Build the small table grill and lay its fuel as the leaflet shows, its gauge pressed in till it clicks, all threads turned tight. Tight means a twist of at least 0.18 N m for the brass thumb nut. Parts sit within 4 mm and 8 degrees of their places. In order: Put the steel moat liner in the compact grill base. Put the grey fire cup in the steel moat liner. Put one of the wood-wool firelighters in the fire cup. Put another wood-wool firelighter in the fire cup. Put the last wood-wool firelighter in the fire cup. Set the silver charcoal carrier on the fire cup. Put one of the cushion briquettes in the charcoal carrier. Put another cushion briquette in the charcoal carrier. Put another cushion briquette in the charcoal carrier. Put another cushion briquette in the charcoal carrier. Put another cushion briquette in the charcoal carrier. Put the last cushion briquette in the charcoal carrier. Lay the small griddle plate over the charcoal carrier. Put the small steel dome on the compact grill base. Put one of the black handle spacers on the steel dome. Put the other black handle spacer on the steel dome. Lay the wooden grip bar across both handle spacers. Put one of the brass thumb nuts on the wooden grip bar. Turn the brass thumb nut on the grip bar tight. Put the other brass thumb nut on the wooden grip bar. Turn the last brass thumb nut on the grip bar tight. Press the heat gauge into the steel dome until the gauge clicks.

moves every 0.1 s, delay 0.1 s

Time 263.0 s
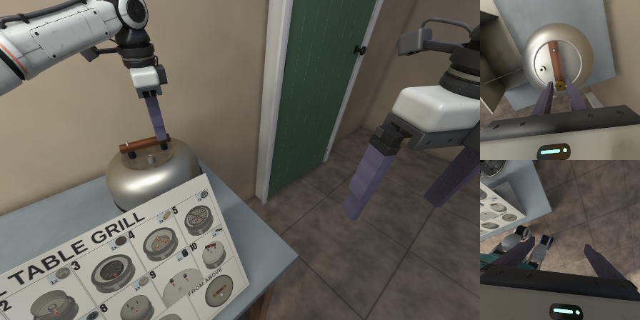C539 R558563297500600500599500516128e618505254 L448574364500600500456499590034e413523300

hold
hold
L500500500499504500500
L500500500499522500500
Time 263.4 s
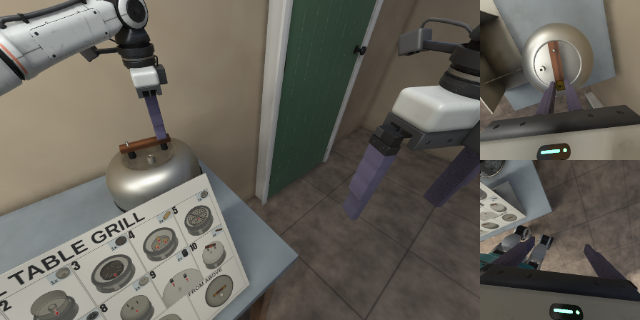C539 R558563297500600500599500516128e618505254 L448574364500600500456499590023e413523300

L500500500500542500490e500498500
L500500500500551500500
L500500500500552500500
L500500500500552500500
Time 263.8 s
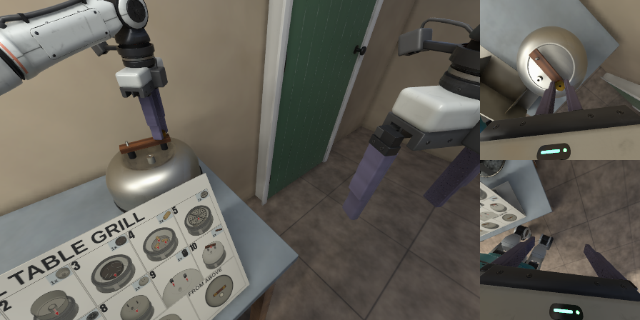C539 R558563297500600500599500516128e618505254 L448574365500600500516500599023e413523300

L500500500499552500500e501498499
L500500500499553500500
L500500500500553500500
L500500500500552500500
